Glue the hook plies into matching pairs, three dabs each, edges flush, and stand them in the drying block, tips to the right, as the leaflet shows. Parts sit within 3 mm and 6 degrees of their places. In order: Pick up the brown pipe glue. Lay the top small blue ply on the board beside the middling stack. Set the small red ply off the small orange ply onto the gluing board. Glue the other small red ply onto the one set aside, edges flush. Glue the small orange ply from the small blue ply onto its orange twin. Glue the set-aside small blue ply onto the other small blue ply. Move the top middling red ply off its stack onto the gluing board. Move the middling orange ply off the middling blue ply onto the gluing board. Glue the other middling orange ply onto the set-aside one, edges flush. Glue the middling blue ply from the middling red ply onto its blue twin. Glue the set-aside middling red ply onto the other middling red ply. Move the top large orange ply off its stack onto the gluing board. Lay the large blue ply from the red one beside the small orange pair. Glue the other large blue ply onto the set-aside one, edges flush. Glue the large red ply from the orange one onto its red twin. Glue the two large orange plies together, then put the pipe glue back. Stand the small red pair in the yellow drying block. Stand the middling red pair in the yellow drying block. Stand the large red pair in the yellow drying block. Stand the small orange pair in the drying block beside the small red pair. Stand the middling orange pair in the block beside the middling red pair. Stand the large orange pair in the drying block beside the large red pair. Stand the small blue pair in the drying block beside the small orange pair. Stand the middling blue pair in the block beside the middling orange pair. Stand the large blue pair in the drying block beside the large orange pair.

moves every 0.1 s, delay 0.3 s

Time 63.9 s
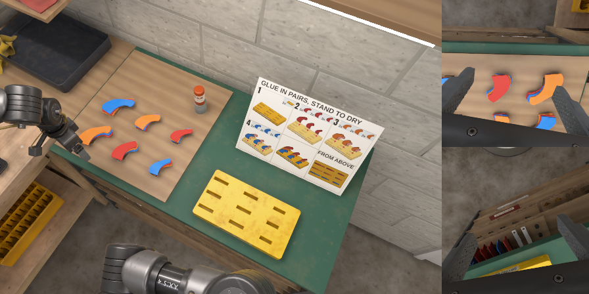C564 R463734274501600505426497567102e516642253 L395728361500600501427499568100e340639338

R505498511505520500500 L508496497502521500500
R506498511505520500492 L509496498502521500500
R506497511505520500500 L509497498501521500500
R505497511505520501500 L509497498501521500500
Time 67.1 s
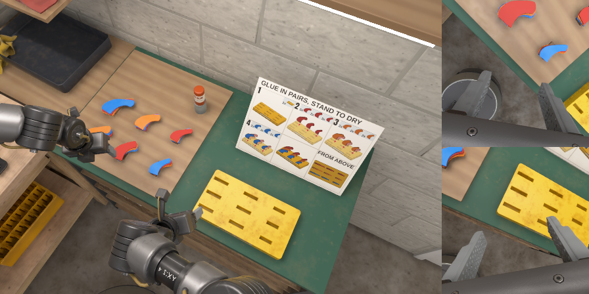C564 R485719310525582551594467507076e514633249 L420718351508598516600491503061e358626331

R509490509510516507500e493487497 L508497495503520502500
R508489509511516508500e497494498 L506497495503520502500
R508489510511516508500e500498499 L506498495503519503500e504500499
R509490509511515508500e500499499 L506498496502517502500e502505503
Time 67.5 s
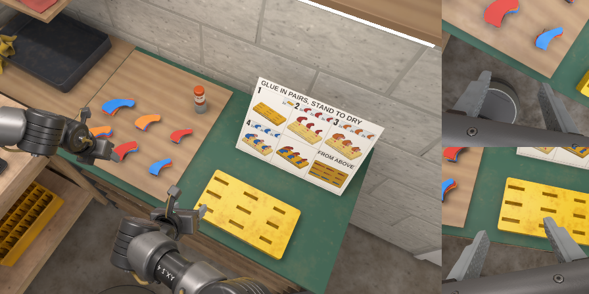C564 R488715314529578555596478481070e512630248 L423718349509598517597495475061e360624329

R509492508510514507500 L505499497502512502500e501505503
R508493507508512506500 L503499499501508501500e501502501
R505494505506509504500
R503495503504506502500
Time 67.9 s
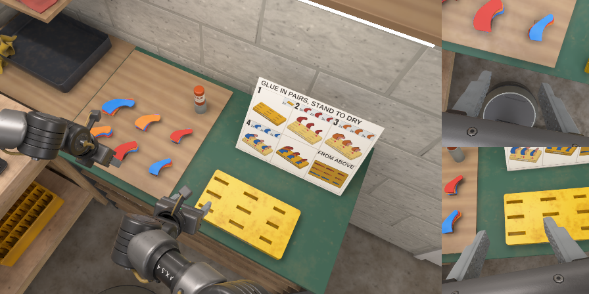C564 R492711318533573560591493459070e512629248 L426717348510598518588499453061e361625329

R501498501502503501500
hold
R500500500
hold
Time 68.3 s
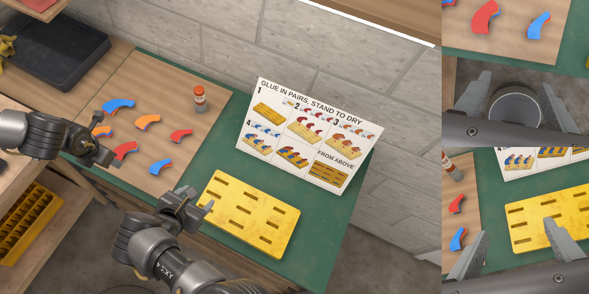C564 R493709319536571561587500450070e511629248 L426717348510598518587500450061e362625329

hold
B503500502
B512500507
B525500514
B538501522
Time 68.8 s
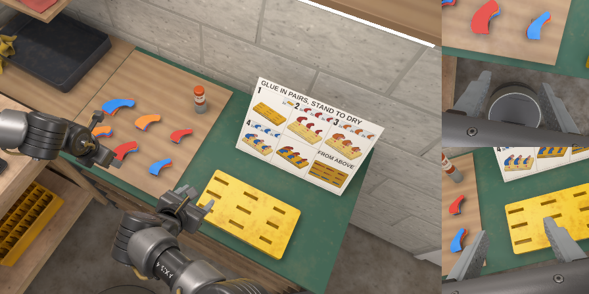C564 R493709319535571561587500450070e512629249 L426717348510598518587500450061e362625330

B548501529
R501503506 L500503506 B555502532
R499501502 B562502535
B564502536
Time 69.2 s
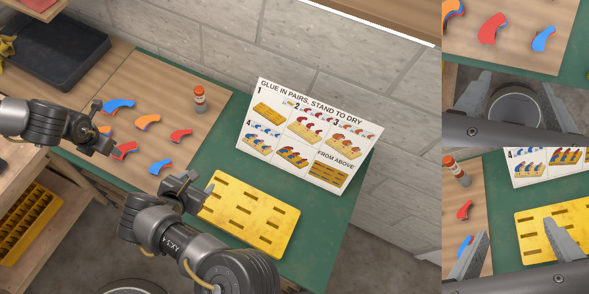C564 R493709337532571563589500455070e515629268 L424717362509598519590500456061e361625340

B563502535
B559502534
B551502530
B541501523
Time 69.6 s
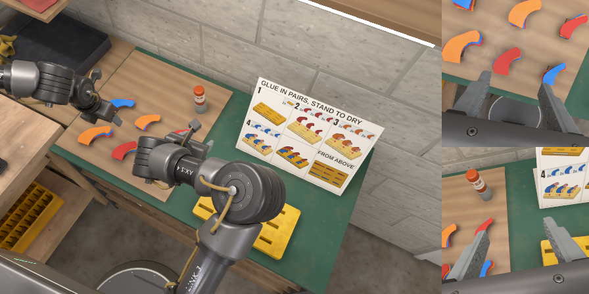C564 R490710371525571566594500465070e520629304 L419717388507598519594500465061e359625359

B530501516
R500497495 L501497495 B516500509
hold
hold
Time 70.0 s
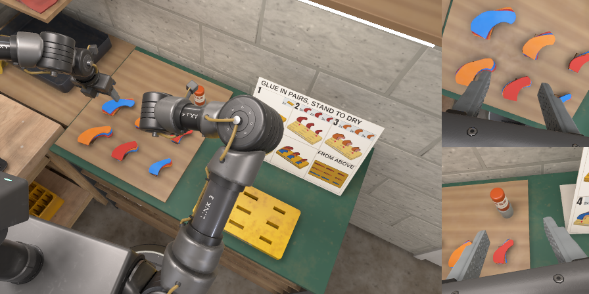C564 R486710395520571567596500472070e521629329 L414717406506598519596500472061e356625373

hold
L499500500
hold
hold
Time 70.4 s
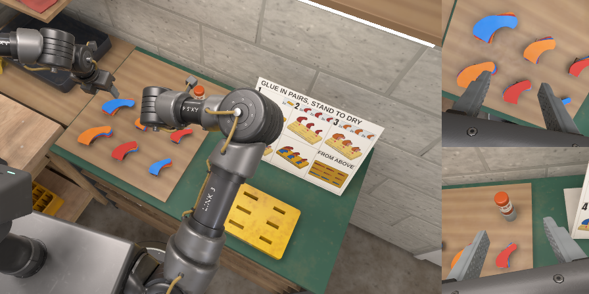C564 R486709394520571568596500472070e521629331 L414716406506598520596500473061e356625373

hold
hold
R500507505501500500500
R499517513
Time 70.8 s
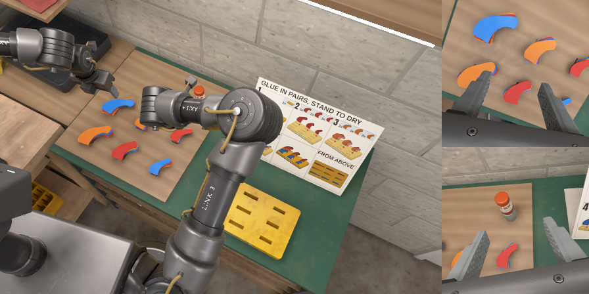C564 R486710395520571568596500472070e521629331 L414717407506598520596500473061e356625373

R498531525502500499500
R498539533503501499500
R497545537504501499500
R498547538504500499500e489543522
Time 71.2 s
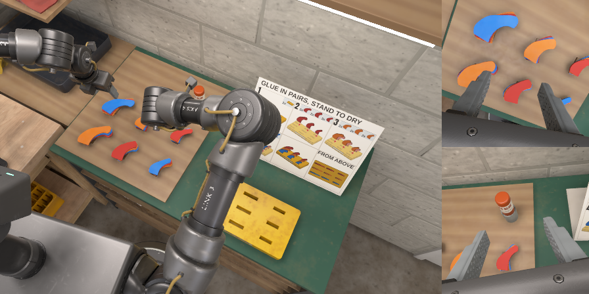C564 R486716400520570569596500472070e520635335 L414717406506598520596500473061e356625373

R497544535504500499500e487540519
R498539531504500499500e489537515
R498529523e492528510
R499518516502500500500e494517506
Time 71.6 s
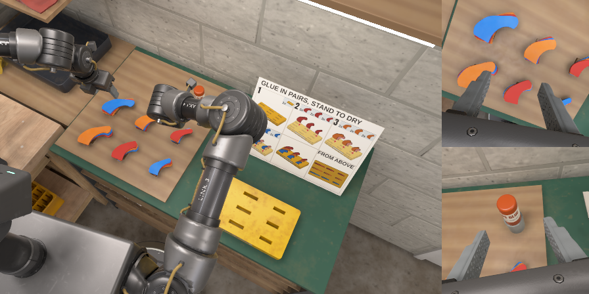C564 R484734414522566572596500471070e515651343 L414717407506598520596500473061e356625373

R499508508
hold
hold
hold
